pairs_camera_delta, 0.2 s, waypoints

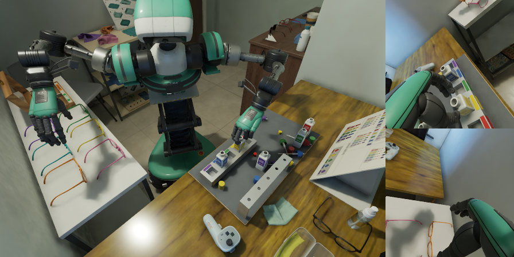R -419 -1 643, 5 71 70, 22 68 -70, 96, tips 15 -12 123, 21 106 124, 4 106 125, -13 107 122, -28 104 102. L 194 34 781, 5 70 71, 72 -52 46, 35, tips 14 -21 124, 24 -71 126, 6 -71 126, -10 -42 56, -22 -41 51. Base. Camera 706, -5 -71 -70

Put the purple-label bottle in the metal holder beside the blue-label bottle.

R: position x=+0 y=+0 z=+0 | L: position x=+36 y=+9 z=-39 rotation rx=-0.3 ry=+0.2 rz=-0.3 grip=+22 thumb thumb_x=+0 thumb_y=+12 thumb_z=+0 index index_x=+0 index_y=-14 index_z=+0 middle middle_x=+0 middle_y=-13 middle_z=+0 ring ring_x=+0 ring_y=+1 ring_z=+4 little little_x=+1 little_y=+2 little_z=+5 | base forward=+0 left=+0 turn_left=+0.0
